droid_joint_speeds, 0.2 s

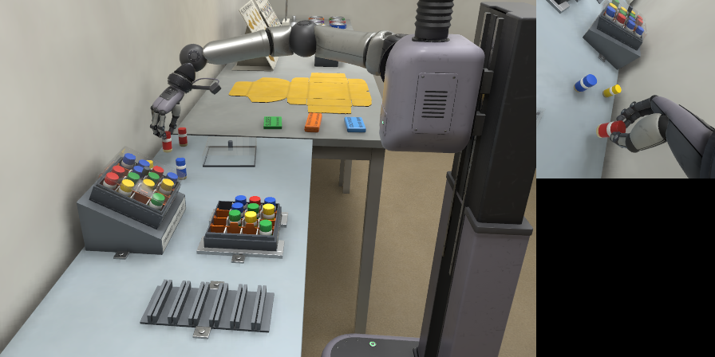R joints 95 41 76 64 -61 -48 -51, 643 -170 90, 15 -9 -99, 50 86 0, 16, tips 13 25 105, 20 54 105, 5 54 106, -9 34 50. Torso joints 718. Base. Camera 264 992 533, 9 -90 -43, -100 -10 0

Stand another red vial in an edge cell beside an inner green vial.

[0.39, 0.06, -0.27, 0.89, -0.51, 0.25, 1.12, 0.98, 0.000, 0.000, 0.000, 0.000, 0.000, 0.000, 0.000, 0.000, 0.000, 0.000, 0.000, 0.000, 0.000, 0.000, 0.000, 0.00]
